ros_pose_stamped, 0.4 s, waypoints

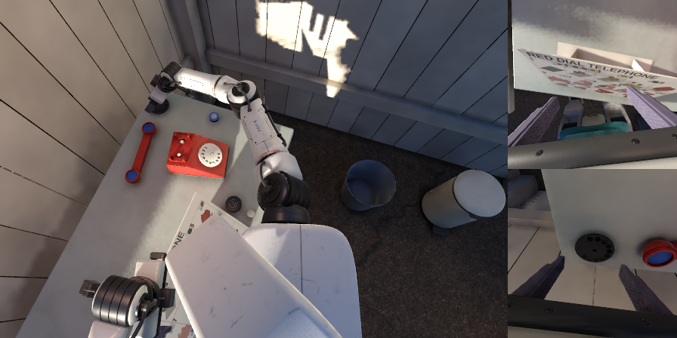R 521 -732 53, 51 -20 -83, 37 93 0, 103. L 302 -32 317, 0 0 -100, 0 -100 0, 128. Base. Camera 101 -59 1058, 2 -36 -93, -100 -3 -1
right_pose: {position: {x: 0.5213, y: -0.7322, z: 0.0533}, orientation: {x: 0.178, y: 0.941, z: -0.053, w: 0.282}}
right_gripper: {position: 0.1034}
left_pose: {position: {x: 0.3021, y: -0.0322, z: 0.3174}, orientation: {x: 1.000, y: 0.000, z: 0.000, w: 0.001}}
left_gripper: {position: 0.1280}
base: {forward: 0.0000, left: 0.0000, turn_left: 0.000}

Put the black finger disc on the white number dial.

right_pose: {position: {x: 0.5226, y: -0.7319, z: 0.0180}, orientation: {x: 0.179, y: 0.941, z: -0.052, w: 0.282}}
left_pose: {position: {x: 0.3025, y: -0.0324, z: 0.3174}, orientation: {x: 1.000, y: 0.000, z: 0.000, w: 0.001}}
base: {forward: -0.0003, left: 0.0000, turn_left: 0.000}
